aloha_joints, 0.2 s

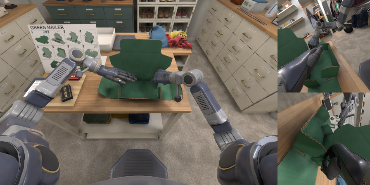R joints 51 42 -66 101 57 -62 -60, 546 -120 47, 56 -1 -83, 20 97 12, 0, tips 16 42 105, 19 56 108, 7 45 63, -11 43 56, -22 42 51. L joints 46 67 -73 77 114 -83 -57, 469 114 89, -19 -28 -94, -6 96 -27, 29, tips 56 -104 74, 27 -144 97, 4 -153 103, -17 -143 99, -40 -122 86. Torso joints 510. Base. Head 0 54. Camera 105 0 542, 59 0 -81, 0 -100 0
[0.809, 1.166, -1.265, 1.352, 1.997, -1.446, -1.002, 0.31, 0.056, -0.104, 0.074, 0.027, -0.144, 0.097, 0.004, -0.153, 0.103, -0.017, -0.143, 0.099, -0.040, -0.122, 0.086, 0.885, 0.728, -1.159, 1.755, 0.999, -1.081, -1.053, 0.00, 0.016, 0.042, 0.105, 0.019, 0.056, 0.108, 0.007, 0.045, 0.063, -0.011, 0.043, 0.056, -0.022, 0.042, 0.051, 0.510, 0.000, 0.000, 0.000, 0.001, 0.944]

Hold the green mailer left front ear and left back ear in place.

[0.805, 1.101, -1.317, 1.291, 1.961, -1.414, -1.098, 0.31, 0.056, -0.104, 0.074, 0.026, -0.144, 0.097, 0.004, -0.153, 0.102, -0.018, -0.144, 0.098, -0.040, -0.122, 0.087, 0.885, 0.721, -1.166, 1.748, 0.995, -1.080, -1.058, 0.00, 0.024, 0.063, 0.089, 0.023, 0.036, 0.093, 0.007, 0.045, 0.063, -0.010, 0.043, 0.056, -0.022, 0.042, 0.051, 0.511, 0.000, 0.000, 0.000, -0.001, 0.943]
